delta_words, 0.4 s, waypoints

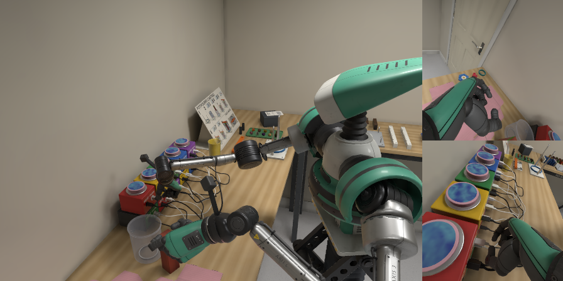R -230 782 1092, -39 92 -5, 50 26 83, 3, tips 18 33 106, 19 60 107, 7 43 72, -10 40 63, -21 40 57. L -133 542 622, -50 47 73, 76 -18 63, 15, tips 17 -26 106, 17 -68 107, 6 -44 74, -10 -40 66, -21 -39 60. Base. Camera 895, -2 43 90, 100 4 0

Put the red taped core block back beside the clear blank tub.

R right 26 up 42 near 22 tipaway 3 ccw 13 tipleft 3 open 11t500492500i499510500m500500502r500501503l500500502 L left 1 away 1 close 1t500500500i500500500m500500499r500500500l500500500 B500500500
